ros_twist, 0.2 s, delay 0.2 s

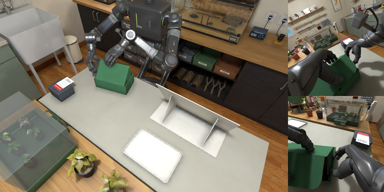R 532 -111 894, -5 54 -84, 100 1 -5, 41, tips 15 19 125, 23 74 125, 6 75 125, -10 40 66, -22 39 59. L 484 -35 963, 19 -32 -93, -96 13 -25, 59, tips 14 -9 125, 21 -83 125, 4 -83 125, -12 -84 121, -27 -86 109. Base. Camera 1176 644 1660, -58 -34 -75, -52 86 1

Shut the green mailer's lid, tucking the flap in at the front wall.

right_twist: {linear: {x: 0.000, y: 0.000, z: 0.000}, angular: {x: 0.00, y: 0.00, z: 0.00}}
right_gripper: {position: 0.037}
right_thumb: {thumb_x: 0.000, thumb_y: 0.000, thumb_z: 0.000}
right_index: {index_x: 0.000, index_y: 0.000, index_z: 0.000}
right_middle: {middle_x: 0.000, middle_y: 0.000, middle_z: 0.000}
right_ring: {ring_x: 0.000, ring_y: 0.000, ring_z: 0.000}
right_little: {little_x: 0.000, little_y: 0.000, little_z: 0.000}
left_twist: {linear: {x: 0.043, y: 0.010, z: -0.037}, angular: {x: 0.01, y: 0.04, z: -0.01}}
left_gripper: {position: 0.045}
left_thumb: {thumb_x: 0.003, thumb_y: -0.053, thumb_z: -0.007}
left_index: {index_x: 0.000, index_y: 0.028, index_z: -0.003}
left_middle: {middle_x: 0.005, middle_y: 0.016, middle_z: -0.003}
left_ring: {ring_x: 0.000, ring_y: 0.000, ring_z: 0.000}
left_little: {little_x: 0.000, little_y: 0.000, little_z: 0.000}
cmd_vel: {linear: {x: 0.000, y: 0.000}, angular: {z: 0.00}}
